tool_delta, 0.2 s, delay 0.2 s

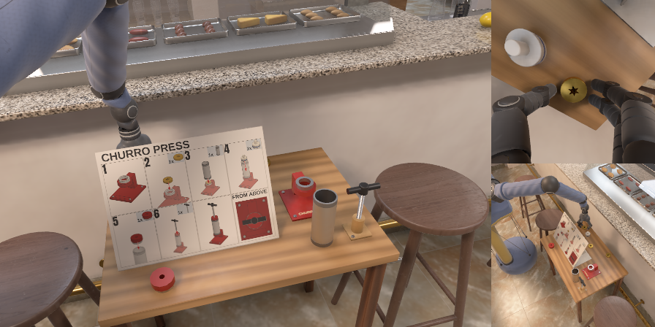R -365 736 960, 0 100 0, -73 0 -68, 58, tips 0 -41 177, 15 40 178, -15 40 178. Base. Camera 758, -3 57 82, 100 5 0

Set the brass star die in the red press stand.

R500500500500500500491t500505500i500495500m500496500 B500500500
